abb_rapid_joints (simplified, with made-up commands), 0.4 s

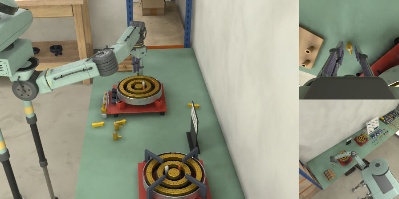R joints -9 105 -92 78 105 -92 39, 622 443 53, 0 0 -100, 73 -68 0, 33. Torso joints 618. Base. Camera 1027 -1223 1005, -17 81 -56, 98 19 -1
MoveAbsJ [-8.5,105.2,-91.8,77.6,105.3,-91.6,39.3], v10, fine, tool0;
g_MoveTo 32.5;
Set_torso [617.8];
Set_base [0.0,0.0,0.0];

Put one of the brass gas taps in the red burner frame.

MoveAbsJ [-8.2,103.1,-92.7,79.0,103.3,-89.9,39.6], v80, fine, tool0;
Set_base [0.1,0.1,0.0];
